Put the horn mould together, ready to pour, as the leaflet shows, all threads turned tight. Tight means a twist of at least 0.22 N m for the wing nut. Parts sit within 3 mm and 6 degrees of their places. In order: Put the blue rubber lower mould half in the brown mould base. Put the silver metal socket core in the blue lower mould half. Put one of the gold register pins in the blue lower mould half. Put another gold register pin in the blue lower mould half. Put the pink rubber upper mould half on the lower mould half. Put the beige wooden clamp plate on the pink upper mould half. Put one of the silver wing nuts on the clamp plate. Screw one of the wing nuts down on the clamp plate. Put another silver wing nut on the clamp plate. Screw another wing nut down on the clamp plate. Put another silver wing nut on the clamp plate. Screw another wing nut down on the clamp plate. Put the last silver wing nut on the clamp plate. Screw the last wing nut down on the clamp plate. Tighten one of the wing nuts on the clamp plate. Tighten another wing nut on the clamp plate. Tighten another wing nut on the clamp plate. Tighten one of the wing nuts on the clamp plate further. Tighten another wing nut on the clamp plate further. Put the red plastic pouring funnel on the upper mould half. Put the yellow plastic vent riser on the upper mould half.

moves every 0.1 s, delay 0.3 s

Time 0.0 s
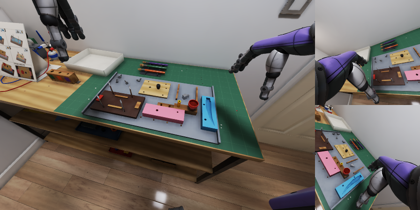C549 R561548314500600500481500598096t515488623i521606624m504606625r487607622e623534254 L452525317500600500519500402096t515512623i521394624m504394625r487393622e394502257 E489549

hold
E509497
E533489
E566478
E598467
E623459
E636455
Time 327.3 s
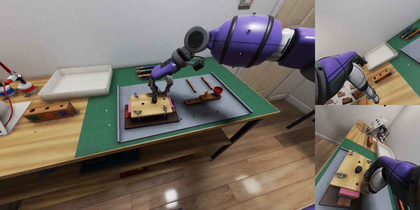C548 R503578339500600499400500507021t515529625i521565626m504565626r487566622e590524301 L391523300500600500524500403096t515512623i521394624m504394625r487393622e377518218 E486548

hold
hold
R500500500
R500499500
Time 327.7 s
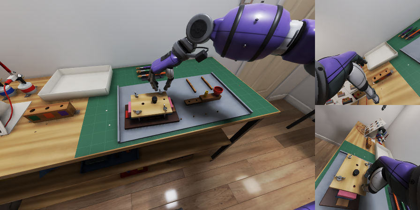C548 R503573339500600499400500507021t515529625i521565626m504565626r487566622e590522301 L391523300500600500524500403096t515512623i521394624m504394625r487393622e377518218 E486548

R500496500500497500500
R501493500500493500500
R501496500500489500500e495498503
R502502500500486500500
R502504500500484500500
R502505500500484500500
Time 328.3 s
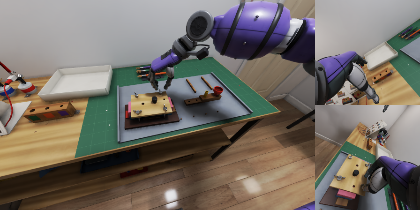C548 R503571339500600499400500502021t515529625i521565626m504565626r487566622e589522302 L391523300500600500524500403096t515512623i521394624m504394625r487393622e377518218 E486548

R502506501500486500500
R501507500500488500500
R501504500500493500500
hold
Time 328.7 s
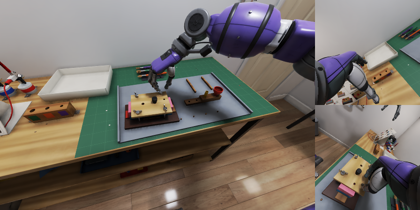C548 R504572339500600500402500480021t515529625i521565626m504565626r487566622e586524304 L391523300500600500524500403096t515512623i521394624m504394625r487393622e377518218 E486548

hold
hold
R499506500
R499512500500499499500
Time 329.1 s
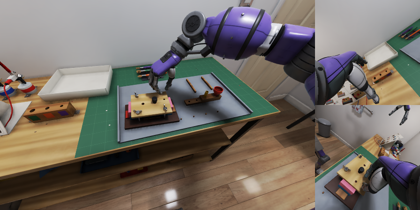C548 R504574339500600499405499468021t515529625i521565626m504565626r487566622e584526305 L391523300500600500524500403096t515512623i521394624m504394625r487393622e377518218 E486548

R499515500
R500513500500500500500
R500507500
R500502500
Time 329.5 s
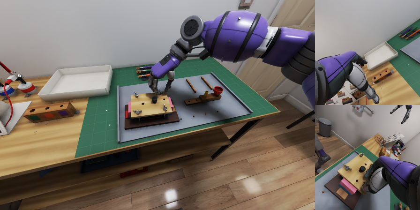C548 R504577339500600499405500468021t515529625i521565626m504565626r487566622e583527305 L391523300500600500524500403096t515512623i521394624m504394625r487393622e377518218 E486548

R500500500
hold
Rt500503500i500496500m500496500r500497500
R500500500500501500500t500505500i500494500m500494500r500494500e500496500
Rt500505500i500494500m500494500
R500500500500502500500t500505500i500493500m500493500r500494500
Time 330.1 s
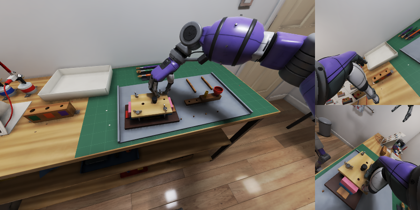C548 R504580339500600499405500468021t515529625i521565626m504565626r487566622e583529305 L391523300500600500524500403096t515512623i521394624m504394625r487393622e377518218 E486548

R500500500t500505500i500494500m500499499r500494500
R500500500500502500500t500505500i500493500r500494500
R500500501500504500500t500505500i500494500r500494500
R500500500500504500500t500505500
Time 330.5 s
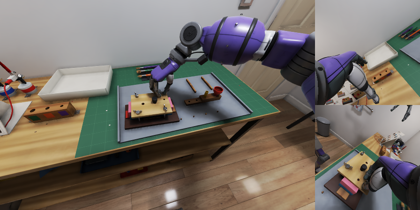C548 R504580339500600499405500470009t515535625i521557626m503559627r487559622e584528305 L391523300500600500524500403096t515512623i521394624m504394625r487393622e377518218 E486548

R500500500500506500500t500502499i500496498m501498499r500498499
R499501500500517500500t501514494i499490496m501495498r501495498
R498501500500528500500t503526488i498485494m501492497r501493497
R497500501500533500500t505535482i498482492m500491496r501491496e514488491
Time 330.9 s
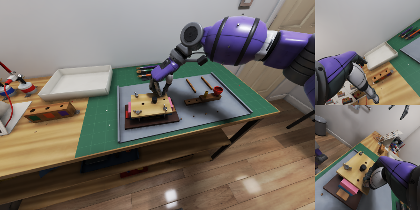C548 R504580339500600499403500475003t515538625i521552626m503560625r487555623e585527305 L391523300500600500524500403096t515512623i521394624m504394625r487393622e377518218 E486548

R497500501500532500500i498487493r502488495
R498500502500520500500t509537482i500492496r502486494
R499500503500508501500t511535483i499494497m500492497r502485494
Rt513536482i499496498m500493497
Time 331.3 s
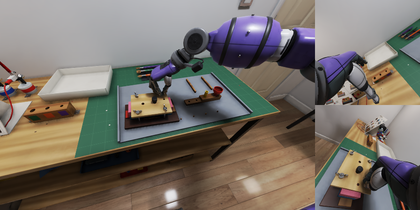C548 R502580338500600499401500514000t511536625i520540622m504558625r486560624e589524302 L391523300500600500524500403096t515512623i521394624m504394625r487393622e377518218 E486548

hold
Rt511528488i499497498m500495498r501490496
Rt504510497i500499499m500498499r500496499
Rt500499500i500500501m500501500r500501500
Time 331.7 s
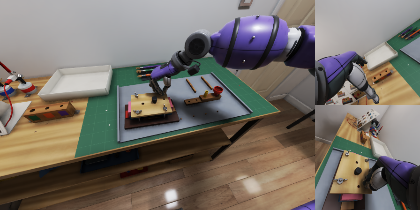C548 R502579338499600500403499524000t509536624i520537620m504559625r487562624e591523300 L391523300500600500524500403096t515512623i521394624m504394625r487393622e377518218 E486548

Rt500499500i500501501m500502500r500501500
R500501502t501499500i501502501m500503500r500502500
Rt501498500i501503501m500503500r500502500
Rt502496500i502511502m500506500r501504499
Rt504494500i504528505m500509501r501504498
